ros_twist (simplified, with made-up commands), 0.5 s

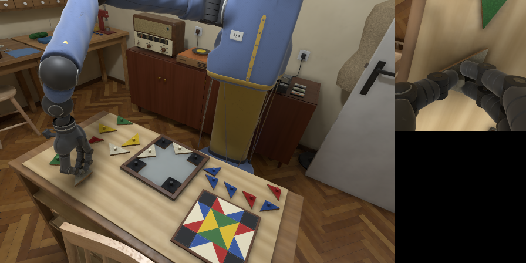R 919 -368 49, 0 0 -100, -98 -19 0, 2, tips 0 -14 177, 15 9 177, -15 13 179. Base. Camera 1279 177 663, -76 -25 -60, -38 92 9

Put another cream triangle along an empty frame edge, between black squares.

twist: {linear: {x: -0.056, y: 0.122, z: 0.070}, angular: {x: 0.01, y: 0.00, z: 0.38}}
gripper: {position: 0.000}
thumb: {thumb_x: 0.000, thumb_y: 0.000, thumb_z: 0.000}
index: {index_x: 0.000, index_y: 0.000, index_z: 0.000}
middle: {middle_x: 0.000, middle_y: 0.000, middle_z: 0.000}
cmd_vel: {linear: {x: 0.000, y: 0.000}, angular: {z: 0.000}}
